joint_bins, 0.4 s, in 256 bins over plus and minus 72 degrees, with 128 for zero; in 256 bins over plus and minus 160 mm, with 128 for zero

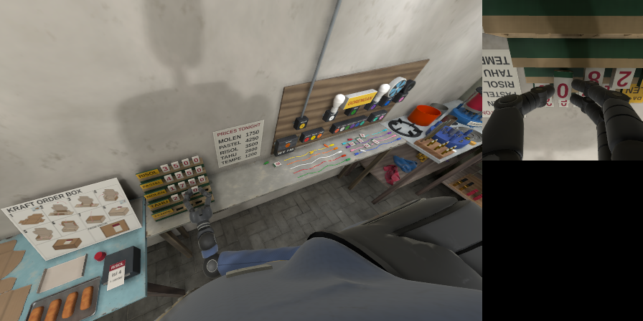R joints 6 17 -73 104 72 -7 -83, 627 41 122, 100 1 5, -1 100 6, 28, tips 0 -26 176, 15 25 177, -15 25 177. Torso joints 852. Base. Head -21 49. Camera 126 -32 885, 61 -23 -75, -36 -93 0

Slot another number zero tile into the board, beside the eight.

124 126 133 127 123 131 128 23 128 128 128 128 128 128 128 128 128 128 128 128 128 128 128
